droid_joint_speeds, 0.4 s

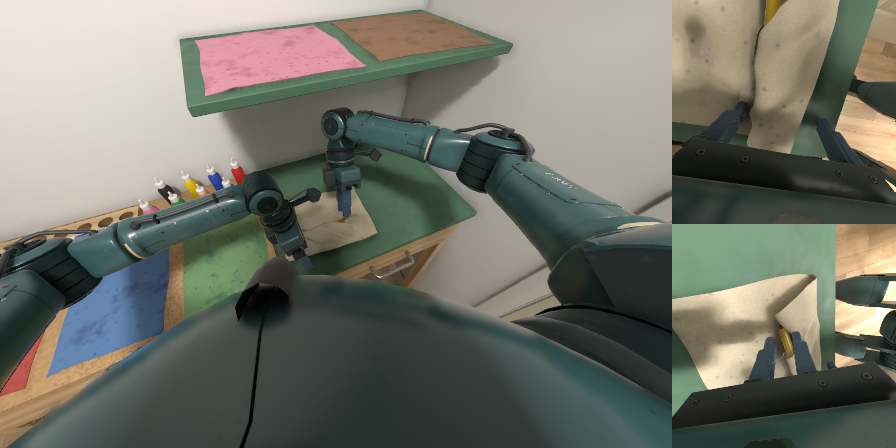R joints 71 22 -81 69 91 -100 -53, 467 -123 850, -39 1 -92, -91 -17 39, 24. L joints 60 24 -82 102 66 -79 -5, 393 3 819, -1 -22 -98, -98 -17 5, 98. Torso joints 391. Base. Head -13 54. Camera 100 -16 1309, 57 -13 -81, -22 -97 0

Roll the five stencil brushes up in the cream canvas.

[-0.02, -0.06, -0.01, -0.05, 0.01, -0.02, -0.02, 0.79, 0.00, 0.00, 0.00, 0.00, 0.00, 0.00, 0.00, 0.11, 0.000, 0.000, 0.000, 0.000, 0.00, 0.00]
